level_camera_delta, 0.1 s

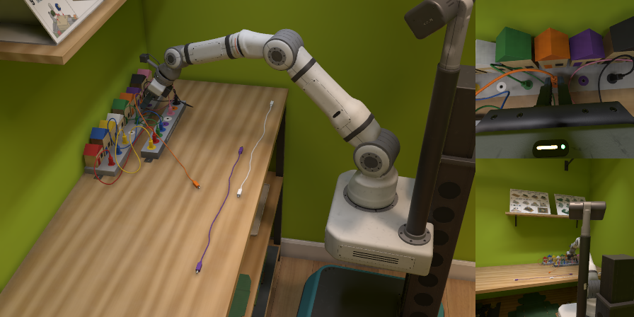R -325 1020 1791, -57 82 11, 19 0 98, 10. Base. Camera 1080, -1 57 82, 100 1 0

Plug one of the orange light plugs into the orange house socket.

R502502499500500500490 B500500500
